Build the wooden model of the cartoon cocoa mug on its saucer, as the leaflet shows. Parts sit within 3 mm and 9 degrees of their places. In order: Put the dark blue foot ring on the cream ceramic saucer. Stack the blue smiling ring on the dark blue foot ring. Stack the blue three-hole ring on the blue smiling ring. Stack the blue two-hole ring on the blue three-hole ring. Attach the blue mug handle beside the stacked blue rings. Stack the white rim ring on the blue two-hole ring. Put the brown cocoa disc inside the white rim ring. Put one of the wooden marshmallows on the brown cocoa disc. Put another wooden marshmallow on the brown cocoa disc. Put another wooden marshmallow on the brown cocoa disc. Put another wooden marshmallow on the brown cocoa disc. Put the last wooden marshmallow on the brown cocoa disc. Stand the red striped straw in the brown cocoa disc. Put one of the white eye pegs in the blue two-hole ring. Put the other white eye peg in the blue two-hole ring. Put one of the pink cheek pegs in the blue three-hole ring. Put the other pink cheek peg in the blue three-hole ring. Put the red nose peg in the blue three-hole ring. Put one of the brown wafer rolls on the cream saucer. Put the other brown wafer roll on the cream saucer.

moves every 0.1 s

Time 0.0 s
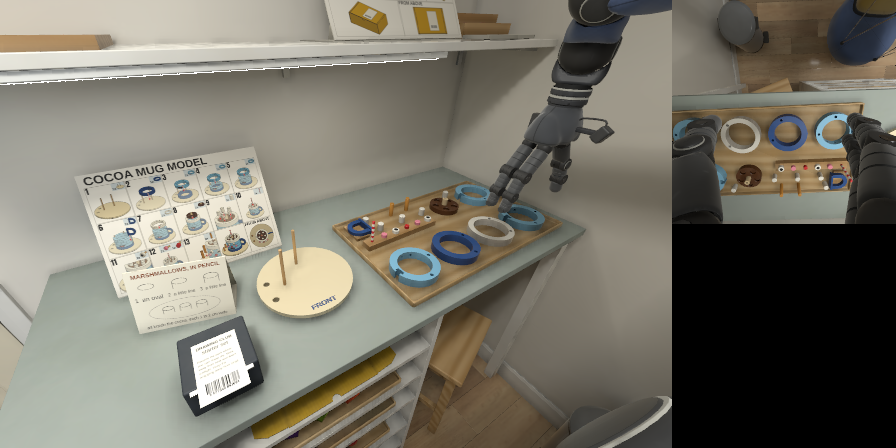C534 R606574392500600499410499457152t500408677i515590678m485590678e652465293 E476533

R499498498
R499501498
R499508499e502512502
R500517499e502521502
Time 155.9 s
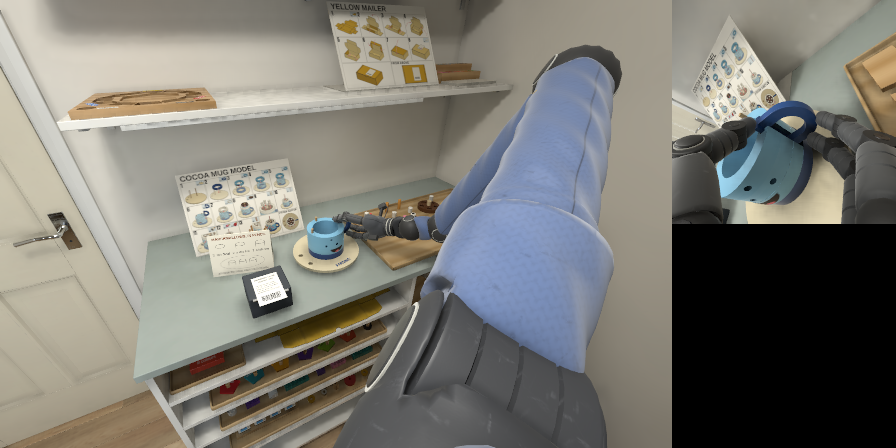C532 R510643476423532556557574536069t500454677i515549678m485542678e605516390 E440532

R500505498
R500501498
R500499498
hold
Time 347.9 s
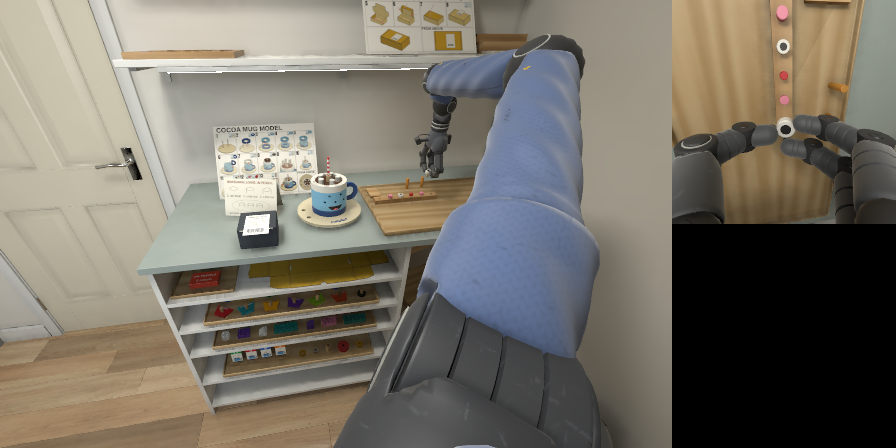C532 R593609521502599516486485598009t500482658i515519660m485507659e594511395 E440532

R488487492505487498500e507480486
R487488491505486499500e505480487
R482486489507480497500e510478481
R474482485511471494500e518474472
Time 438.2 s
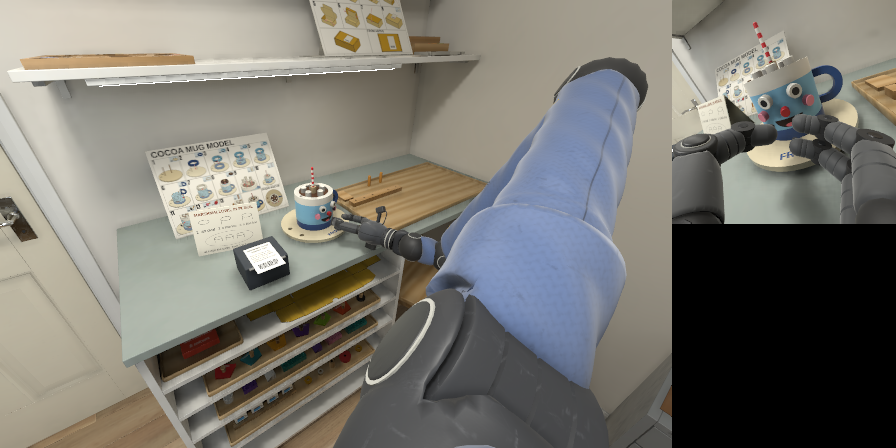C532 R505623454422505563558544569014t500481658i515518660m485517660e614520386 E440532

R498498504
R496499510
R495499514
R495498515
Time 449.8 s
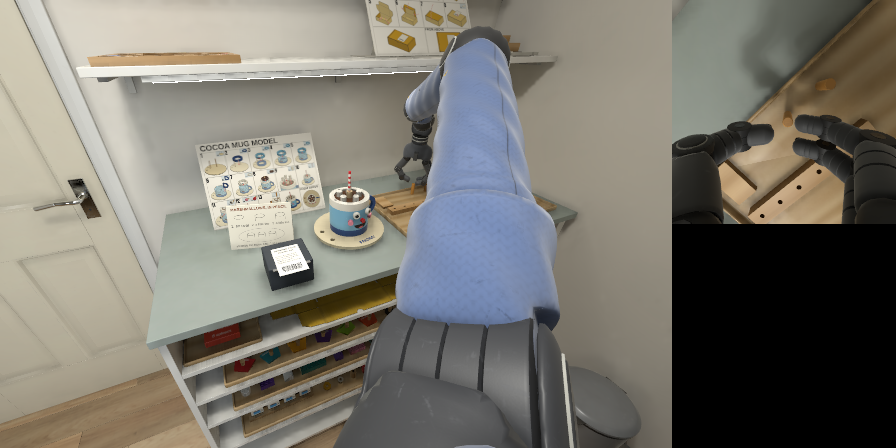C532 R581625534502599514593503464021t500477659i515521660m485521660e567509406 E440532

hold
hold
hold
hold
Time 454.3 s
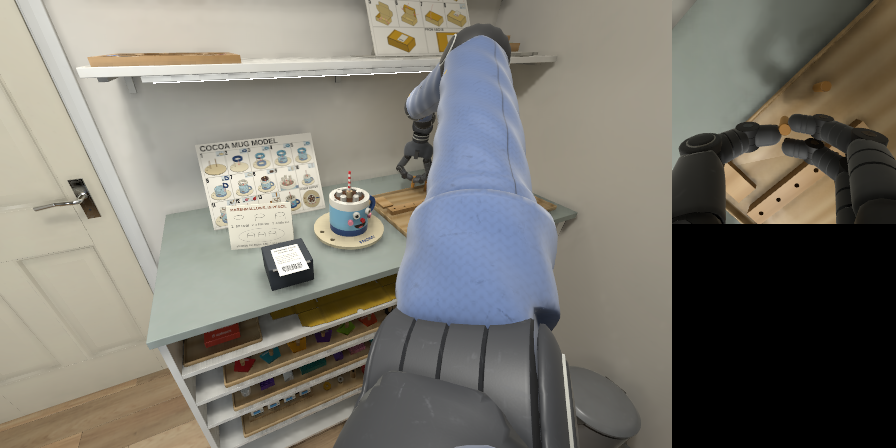C532 R581623535502599515593503464003t500486658i515514661m485508658e567508406 E440532

R500498498
hold
hold
hold
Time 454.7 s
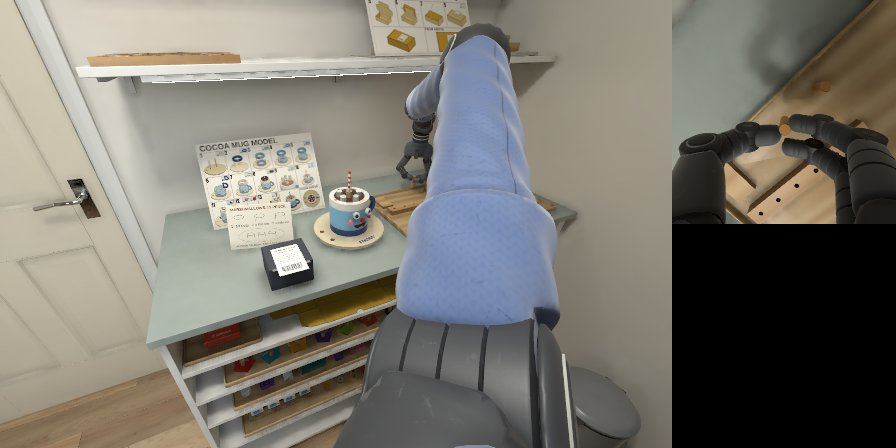C532 R581623535502599514593503464003t500486658i515514661m485508658e566508406 E440532

hold
hold
R499492490500501500500
R498486481500502500500
R497483470500503500500
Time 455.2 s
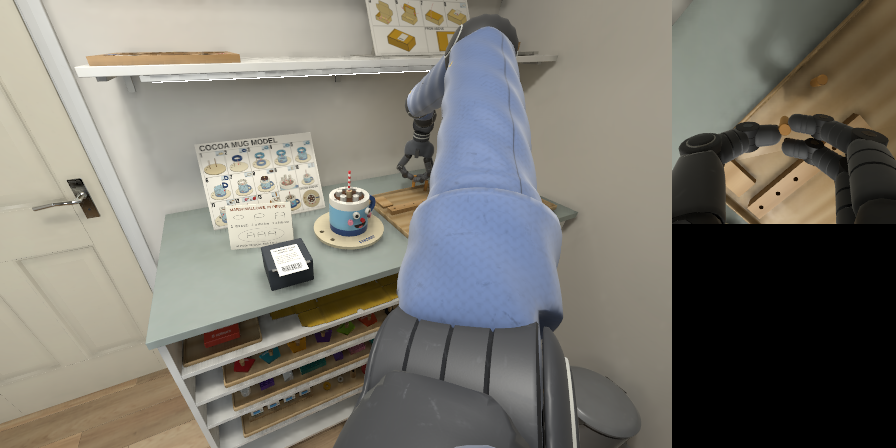C532 R581621531503599515593503463003t500486658i515514661m485508658e568503403 E440532

R496486462499505500500
R496488459499506500500
R495490456499506500500
R494491451498507500500
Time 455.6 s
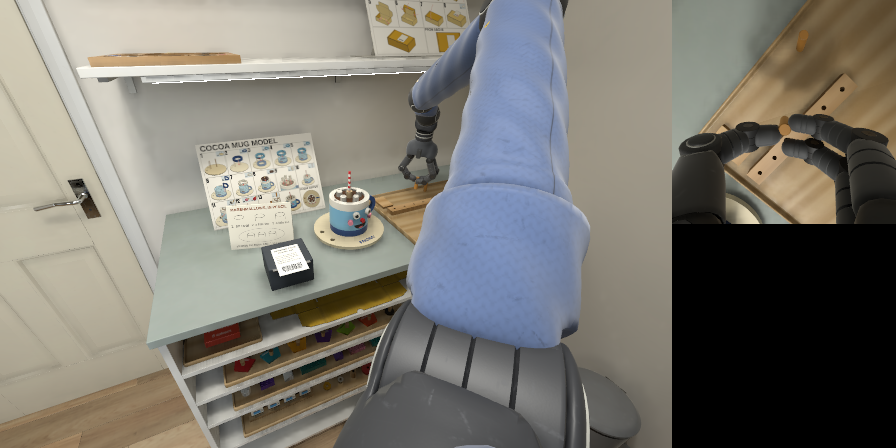C532 R580616514504599515589503455003t500486658i515514661m485508658e577489392 E440532

R492490445498509501500
R490490439498510501500
R489490436498511500500
R486491436498511500500t500503499i500494497
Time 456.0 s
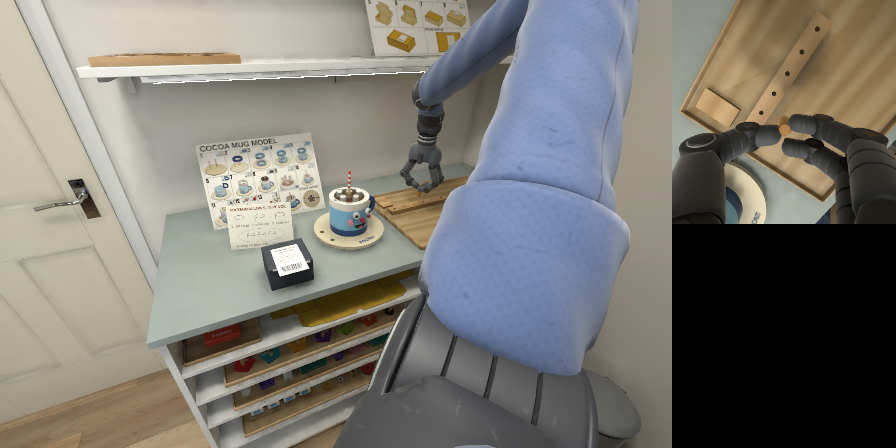C532 R576613489505599513582504442003t500486658i515514661m485508658e587475377 E440532

R483493437498512500500
R481493439498513500500
R478493440498514500500
R473493442498515500500
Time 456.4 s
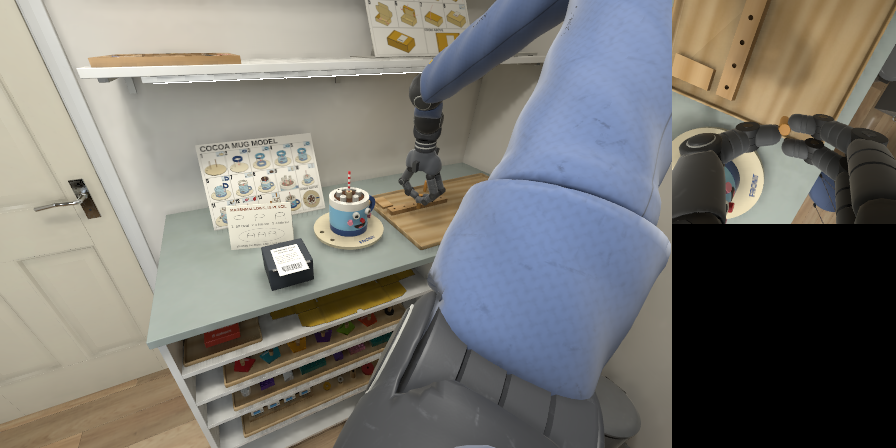C532 R569611463507599511569503427003t500486658i515514660m485508658e594465362 E440532

R467494445498516500500e502489485
R463495448498516500500
R456496453499518500500e512509501
R449496459499519500500e519524513
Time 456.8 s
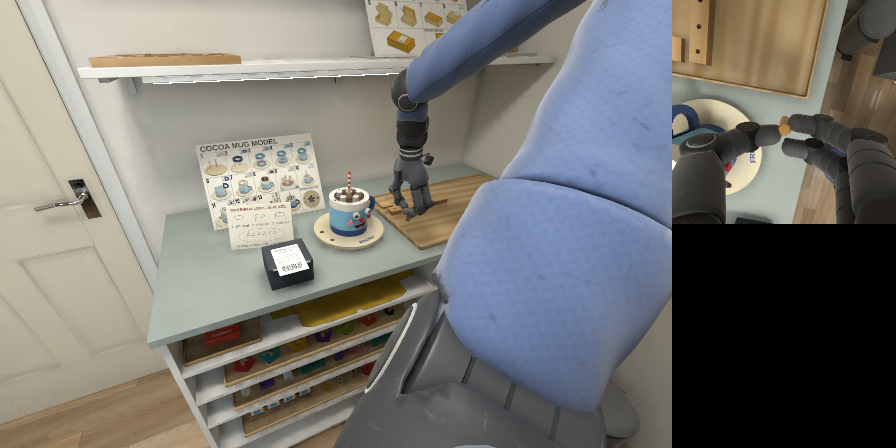C532 R556609443510599509552502414003t500486658i515514660m485508658e598462356 E440532

R444497469499520500500e503523525
R439499478499520499500
R436500488499519499500
R435501497499518499500
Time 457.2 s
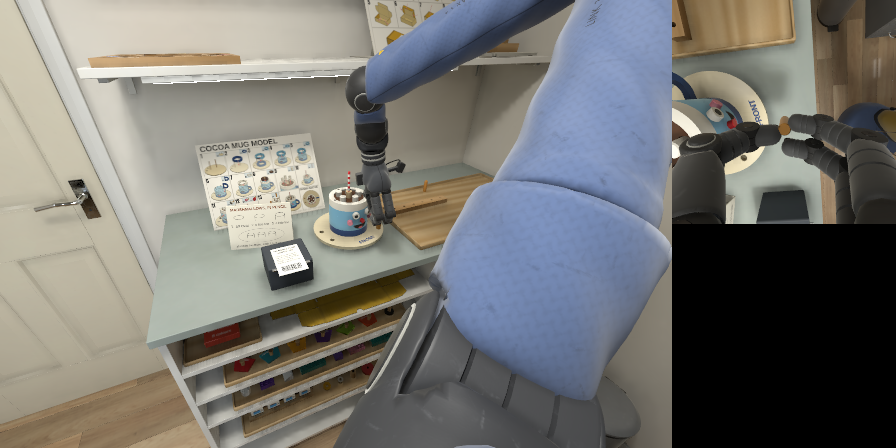C532 R532609430513599506525503403003t500486658i515514661m485508658e593468367 E440532

R439502504500516500500
R448504509500513500500
R453504511500512500500e467520536
R455504513500511500500
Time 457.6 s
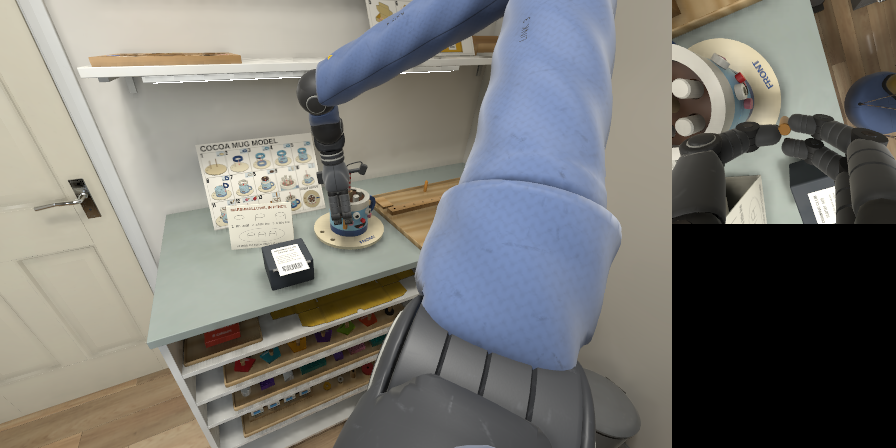C532 R505611433516599502500502400003t500486659i515514660m485508658e576474382 E440532

R458507515501510500500e466519530
R466508513501508500500e469515523
R477510509501505501500e475509515
R488506504501502501500e486505509
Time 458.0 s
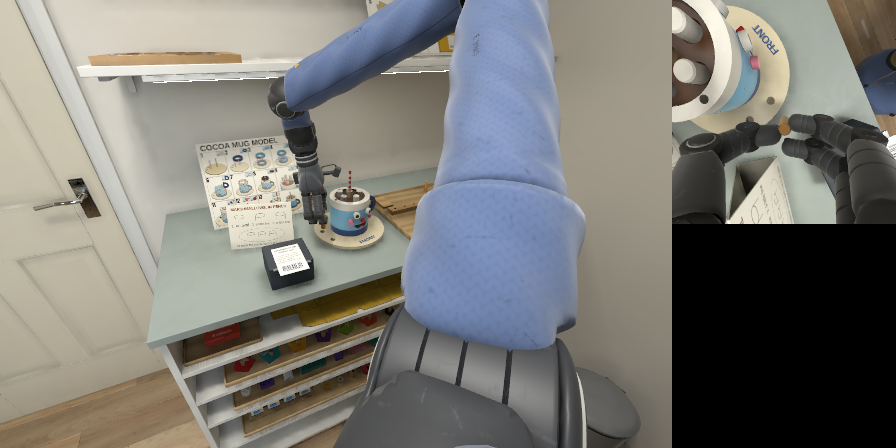C532 R491614438518598500488503401003t500486659i515514660m485508658e562478391 E440532

R496501501e496505505
hold
hold
hold
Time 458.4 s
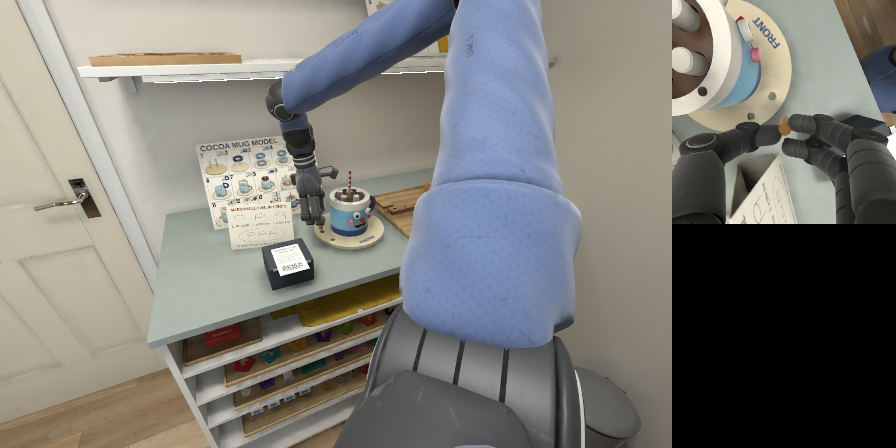C532 R488616439517599501488503401003t500486659i515514660m485508658e561479392 E440532

hold
hold
R501499499
Ri500493496m500499500
R501499499
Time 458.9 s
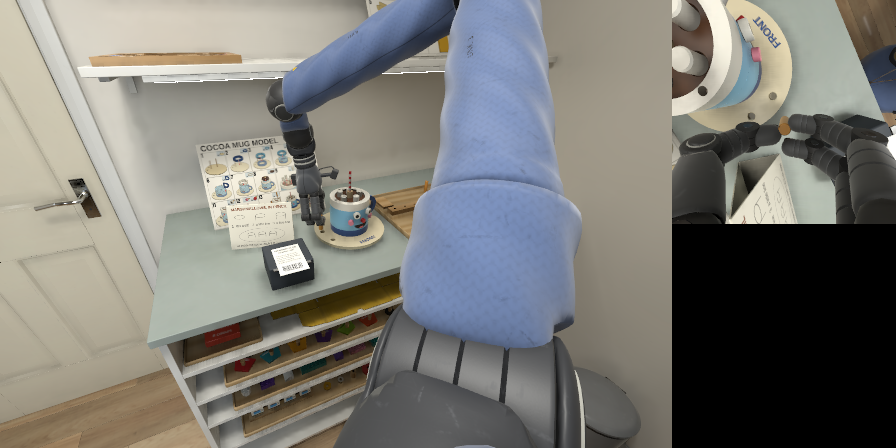C532 R489616440517599501488503401003t500486659i515514660m485508658e561479392 E440532

hold
hold
R497503508
R495509518
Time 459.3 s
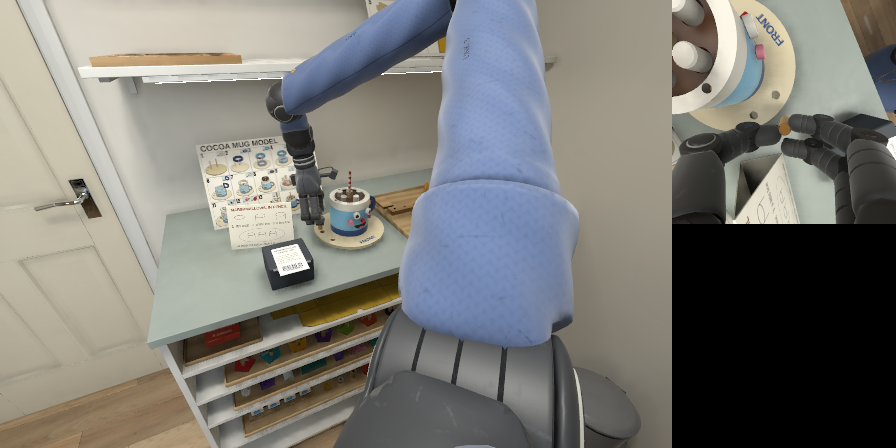C532 R488617441517599501488503401003t500486659i515514660m485508658e560480393 E440532

R497516526
R501520529
R504517526
R506511520
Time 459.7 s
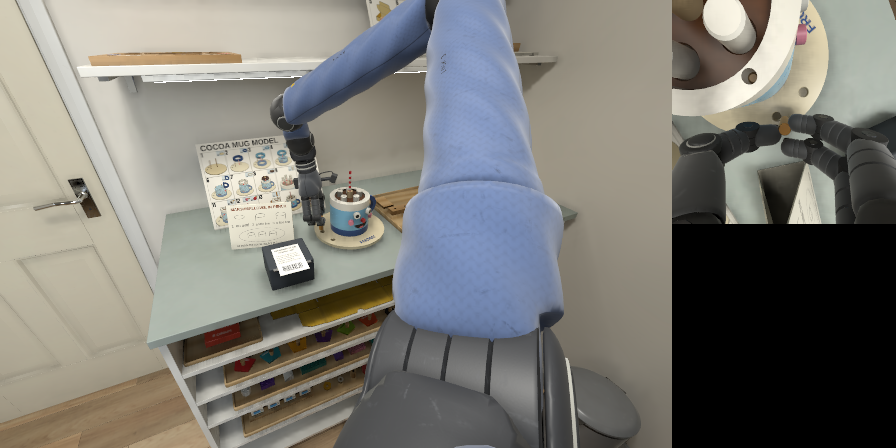C532 R488626454517599500488502401002t500485659i515514660m485507658e554485397 E440532

R505504509
R502500501
hold
hold
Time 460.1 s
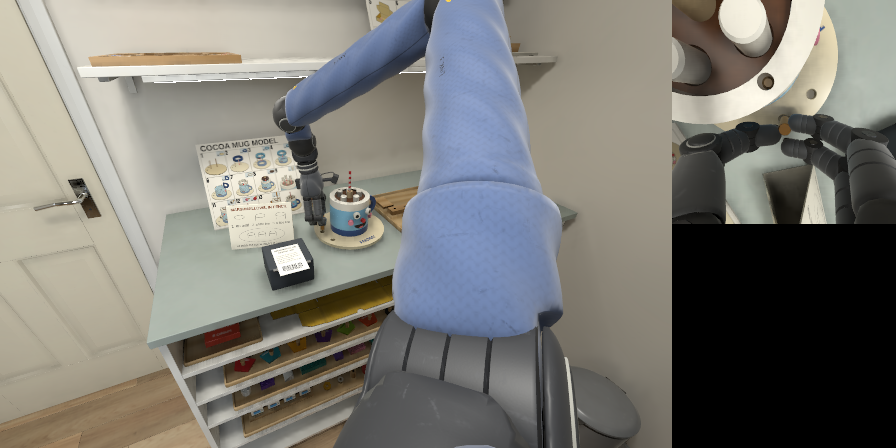C532 R488627456517599501488503401002t500485659i515514660m485507658e554486398 E440532

hold
R500500499500501500500
R500502500
R500502500499500499500
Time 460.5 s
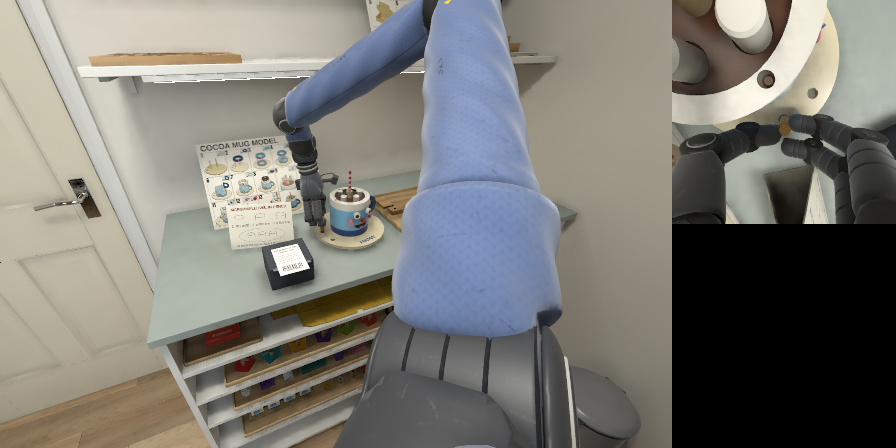C532 R488628456517599501487503401002t500485659i515514660m485507658e553487399 E440532

R500502500
R499502500
R500502500500500500500
R500501499
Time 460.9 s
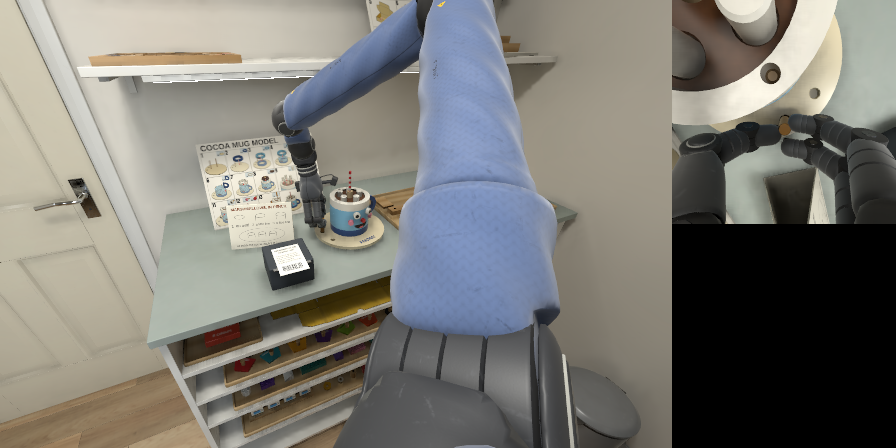C532 R488630457518598500487502401002t500485659i515514660m485507658e551488400 E440532

R500501498
R500501498500500500500
R500501499
R500500499
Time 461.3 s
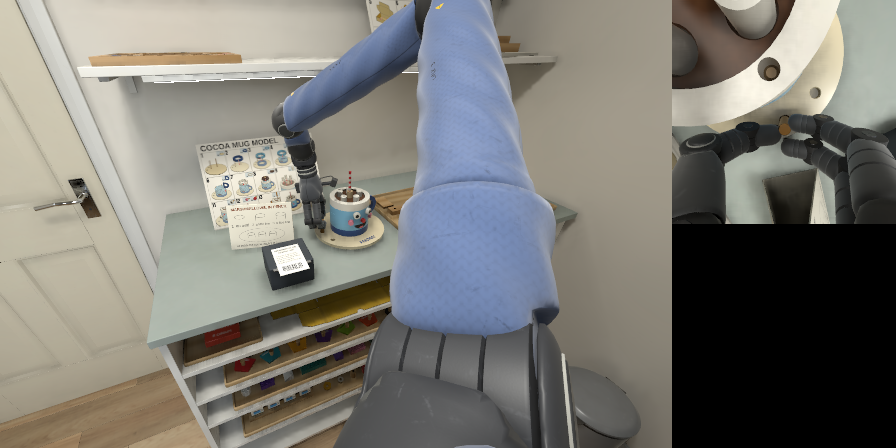C532 R488631457518598499487502401002t500485659i515514660m485507658e551488400 E440532

hold
hold
R501502498
R500506498
R500504499
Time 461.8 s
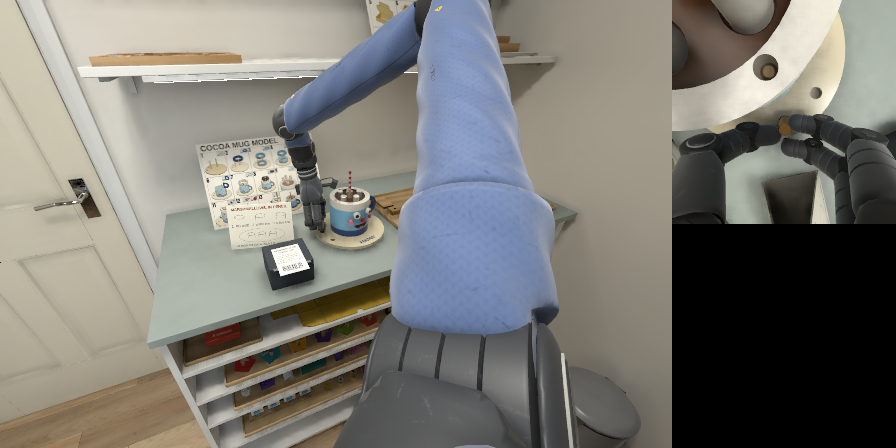C532 R488632457518598500487502401002t500485659i515514660m485507658e550489401 E440532

hold
hold
hold
Rt500501500i500496498
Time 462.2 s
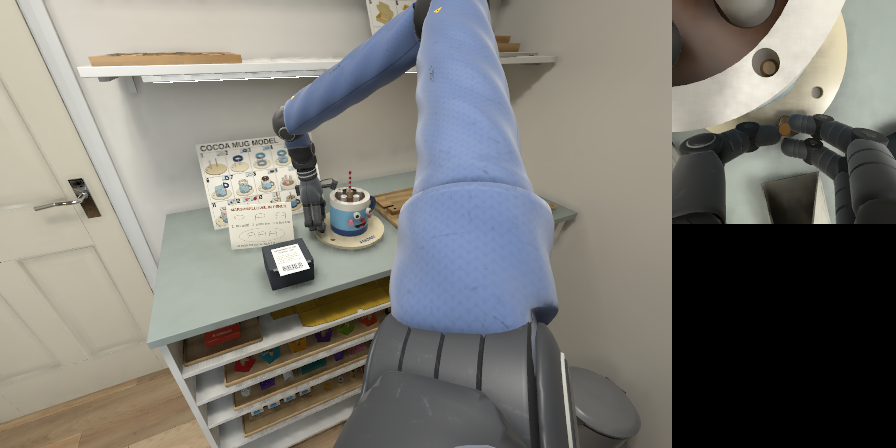C532 R488633457518598500487502401003t500485659i515514660m485507658e550489401 E440532

Rt500500501i500499500
Rt500498500i500502500m500502500
Rt500497500i500503500m500503500
Rt500496499i500504499m500505500
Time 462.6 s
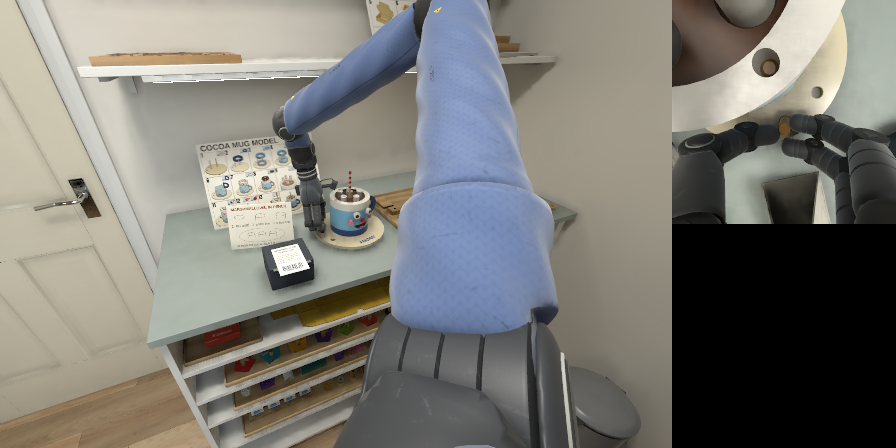C532 R488633457518598500487502401005t500484659i515515661m485508658e550489401 E440532

Rt500495500i500505500m500509501
Rt500497500i500503500m500508501
Rm500506501
Rm500503501
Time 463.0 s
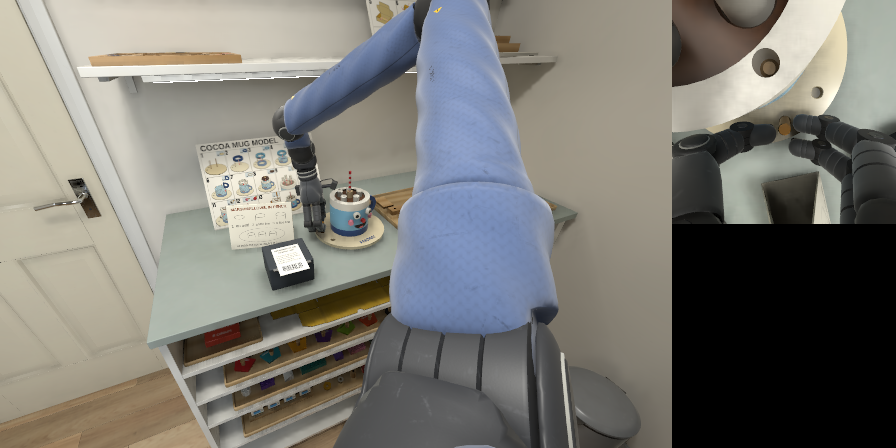C532 R488633457518598500487502401016t500479659i515519660m485517659e550489401 E440532

hold
R500495498
R501489498
R501484498m500501500
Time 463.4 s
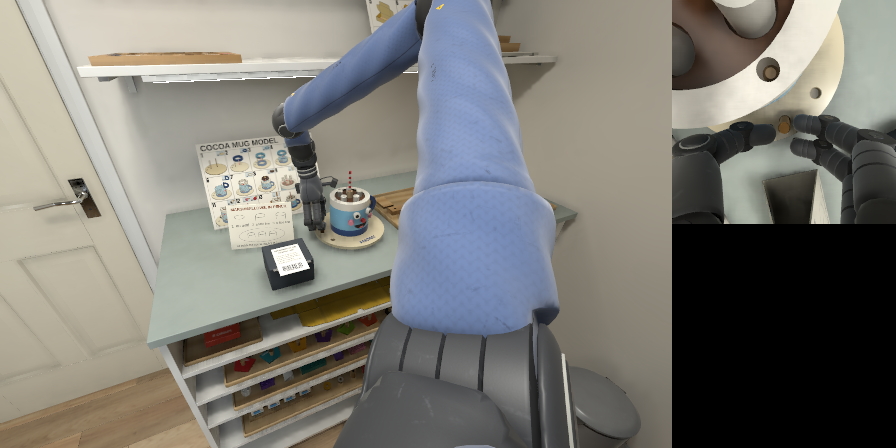C532 R488630456518598500487502401017t500479659i515519660m485518660e551489400 E440532

R500483498
R500486499
hold
hold
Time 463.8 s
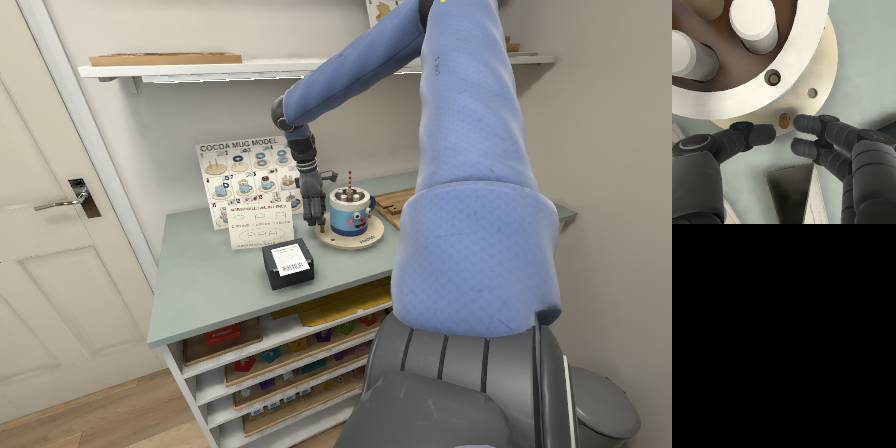C532 R488626457518598500487502401017t500479659i515519660m485519660e552486399 E440532

hold
hold
R498493489501500500500
R496488478502500501500
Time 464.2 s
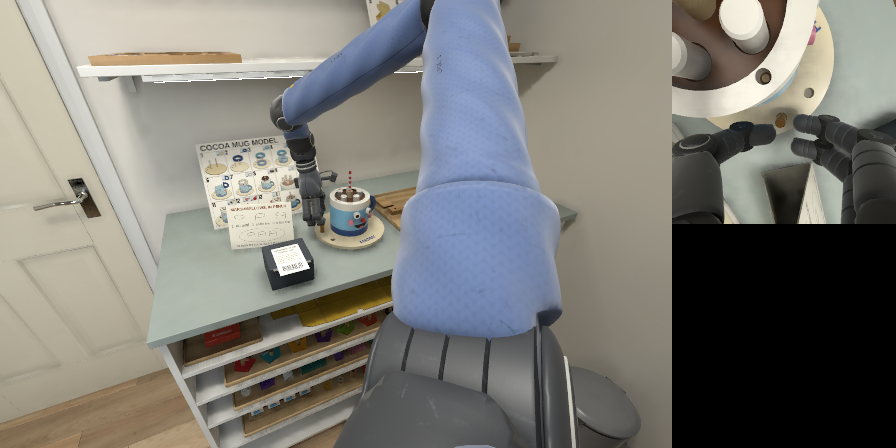C532 R488625454518598500487503401017t500479659i515519660m485519660e552486398 E440532

R497480469
R500476465
R502479469
R505487477499500500500
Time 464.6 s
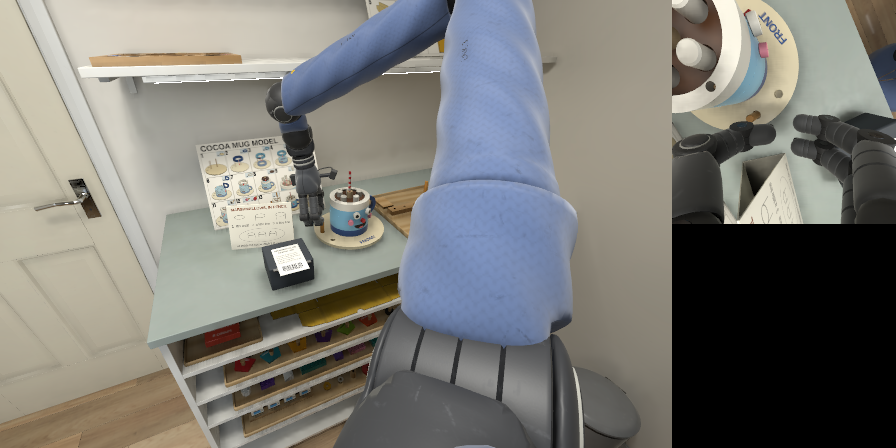C532 R488617441517599502487504401017t500479659i515519660m485519660e560480393 E440532

R504494488
hold
hold
R505488497t500498500i500502500m500502500
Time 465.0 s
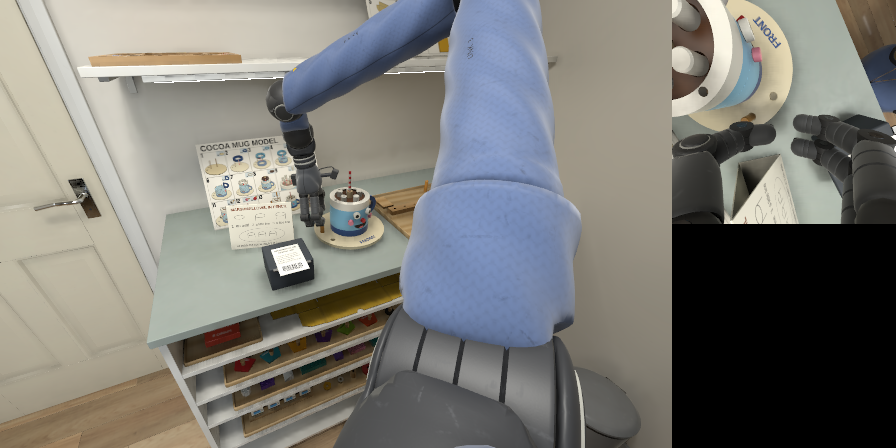C532 R489616440517599501487503401017t500479659i515519660m485519660e561480392 E440532

R512478496500501500500e508488489
R527472495500502500500e516481480
R541472495500503500500e528484476
R551475496500503500500e538491476
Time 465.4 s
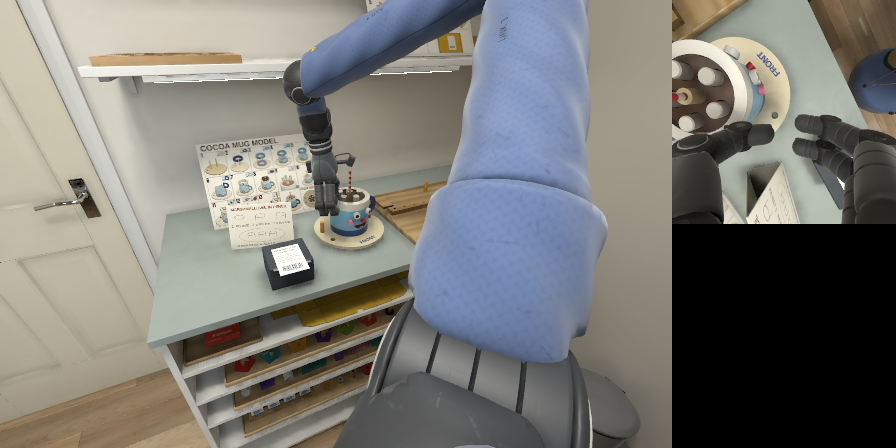C532 R502605439516599501484503401021t500477659i515521660m485521660e570473384 E440532

R557481497500504500500e539494477
R560485499500505500500e537495476
R564487501500505499500
R565490502500505499500
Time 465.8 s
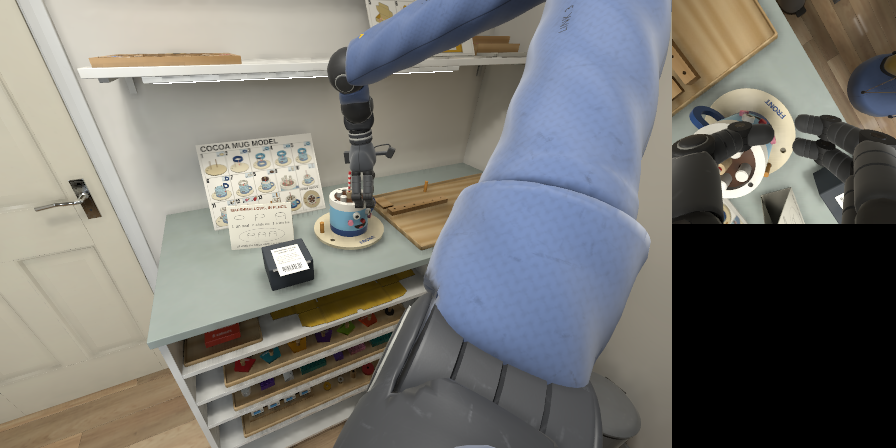C532 R528599440515599500477503403021t500477659i515521660m485521660e588470371 E440532

R567491505500505499500
R567493509500505499500
R566495512500505499500
R565497515500505499500
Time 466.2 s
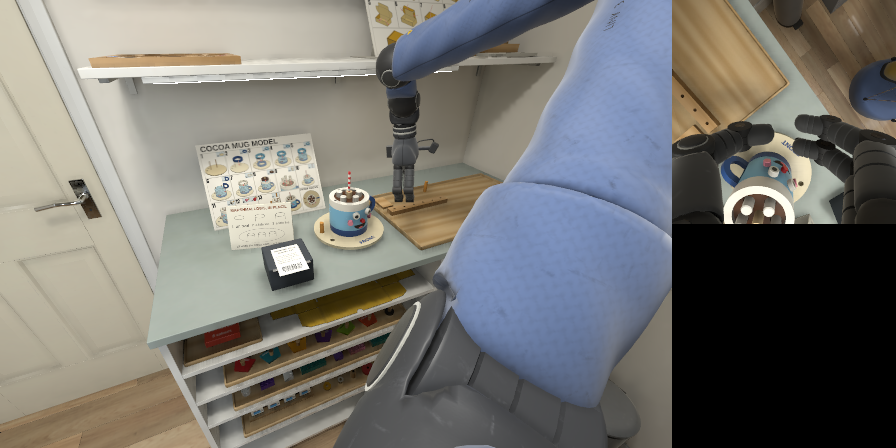C532 R553597444514599498471503404021t500477659i515521660m485521660e601469361 E440532

R564498518500506499500
R563499521500506499500
R561501523501505499500
R559502526501505499500
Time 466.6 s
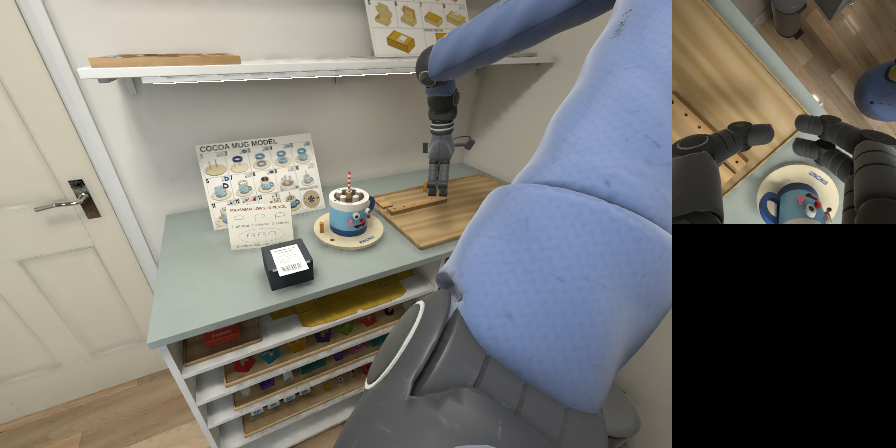C532 R584598455514599497462502408021t500477659i515521660m485521660e605471358 E440532

R556503528501505499500e495511516
R553505531501505499500e488509522
R553506534501505499500e487515528
R553508538501505499500
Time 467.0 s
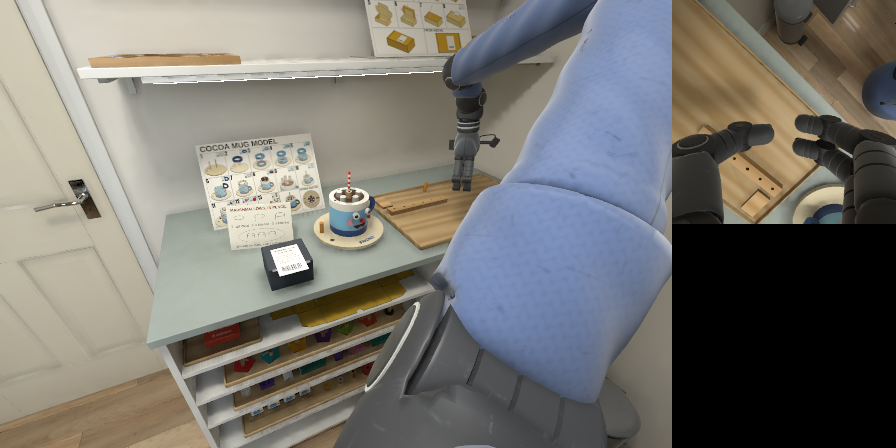C532 R607600469513599495455502411021t500477659i515521660m485521660e602474365 E440532

R552511540501505499500
R551513542501505499500
R548515543501505499500
R541515540502505498500
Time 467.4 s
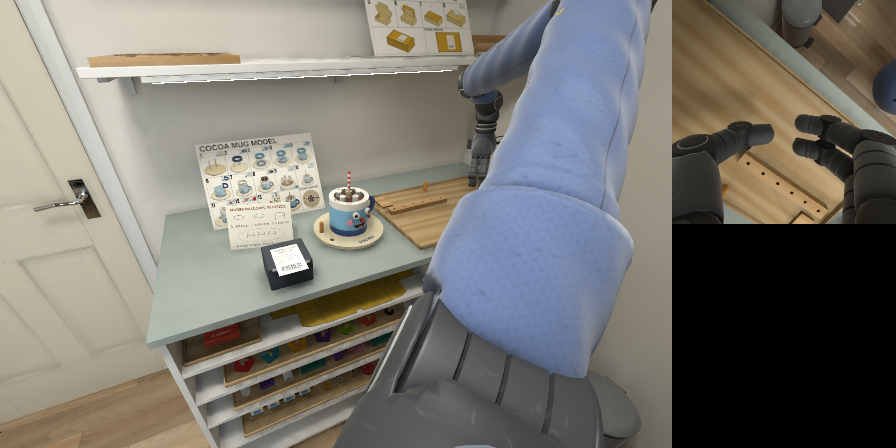C532 R628606488512599494448501415021t500477659i515521660m485521660e596488381 E440532

R531514532502504498500
R525513526502503499500
R522512524502502499500
R519514522501502499500
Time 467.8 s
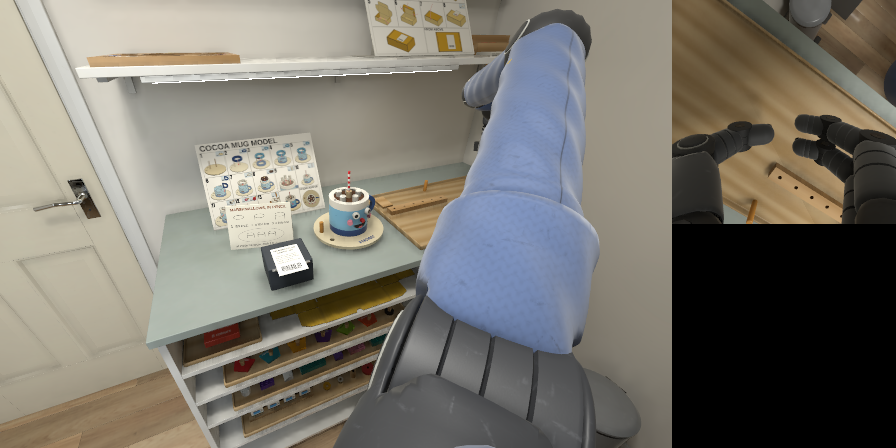C532 R639611500513599494444502417021t500477659i515521660m485521660e590504394 E440532

R517517519501502499500
R515519517
R515519516502502499500e488545522
R511520510e493539516
